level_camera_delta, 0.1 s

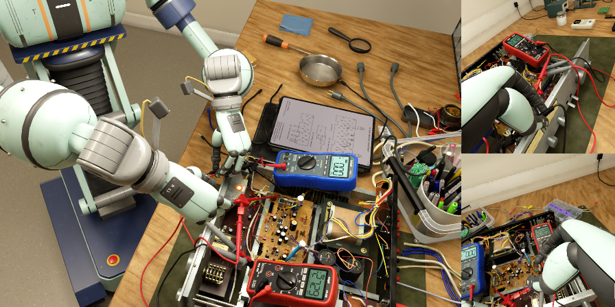R 7 566 407, 35 74 57, 70 19 -69, 12, tips 15 28 124, 15 65 125, 6 43 74, -10 40 66. L 11 711 572, -24 96 -14, -57 -2 82, 4, tips 17 -36 124, 23 -54 126, 6 -56 125, -10 -43 56. Camera 879, 4 75 66, 100 -5 0

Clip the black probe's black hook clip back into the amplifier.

R500500500500500500499t500500500i500500500m500500500r500500500 L501503497507499499496t504474489i497514494m499512494r500500500
